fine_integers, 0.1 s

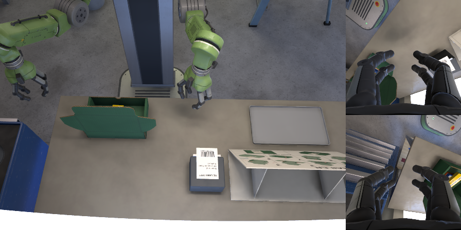R 432 -367 980, 13 4 -99, -33 94 0, 39, tips 18 -28 147, 18 28 146, -18 28 147, -18 -28 146. L 458 209 987, 13 -12 -98, 71 70 0, 40, tips 19 28 146, 18 -28 146, -18 -28 146, -18 28 147. Base. Camera 989 147 1898, -45 -1 -89, -1 100 0
43226,-36686,97972,-5098,29614,328,3944,1793,-2759,14671,1842,2785,14649,-1842,2799,14650,-1842,-2759,14618,45820,20926,98724,11503,27451,-951,4029,1850,2844,14621,1842,-2785,14610,-1842,-2811,14644,-1842,2808,14682,0,0,0

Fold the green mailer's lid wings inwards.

43285,-36795,97901,-5103,29610,360,3940,1793,-2807,14670,1842,2764,14642,-1842,2816,14648,-1842,-2801,14612,45886,20837,98731,11496,27467,-919,4061,1850,2867,14626,1842,-2821,14617,-1842,-2760,14677,-1842,2769,14613,-1601,-4347,-48
